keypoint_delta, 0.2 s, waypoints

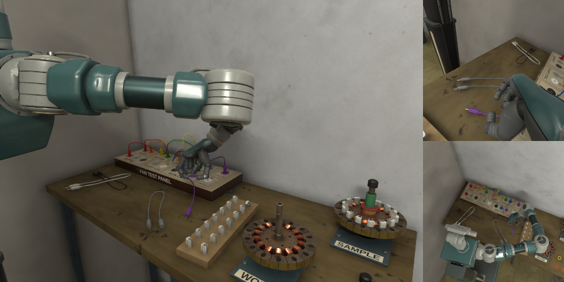R -68 342 747, -9 92 -38, -95 3 31, 12, tips 17 28 107, 18 66 107, 7 44 74, -10 40 66, -22 39 60. Base. Camera 439, -1 28 96, 100 3 0

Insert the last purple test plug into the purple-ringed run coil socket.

R499568500491488477490486474t500500500i500500500m500500500r500500500l500500500 B500500500
